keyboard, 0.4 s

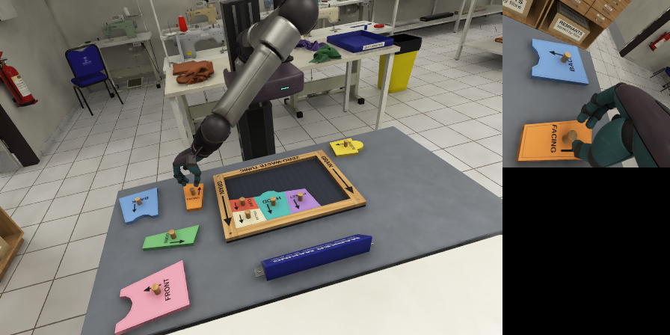R -261 527 681, -7 100 6, -94 -9 33, 23, tips 15 28 124, 24 66 125, 6 66 125, -10 40 66, -22 39 60. Base. Camera 1431, -7 59 81, 99 12 0

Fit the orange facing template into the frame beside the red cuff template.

> d2 f23 s1 x9 thumb 0 6 1 index 0 -5 0 middle 0 -4 0
